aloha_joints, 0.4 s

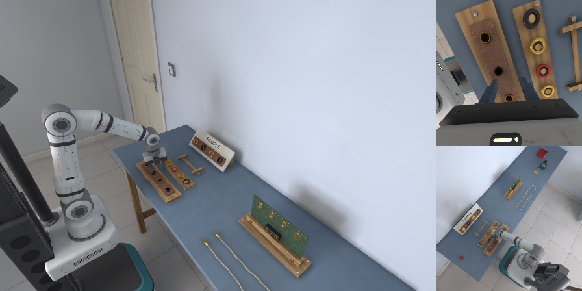R joints 1 3 123 7 50 98, 455 10 58, 8 9 -99, 97 -24 5, 50. Torso joints 318. Base. Camera 80 -942 883, 53 64 -56, 78 -63 2
[0.025, 0.045, 2.152, 0.115, 0.874, 1.711, 0.46, 0.318, 0.000, 0.000, 0.000]

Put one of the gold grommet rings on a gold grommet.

[0.039, 0.035, 2.176, 0.242, 0.771, 1.884, 0.46, 0.318, 0.000, 0.000, 0.000]
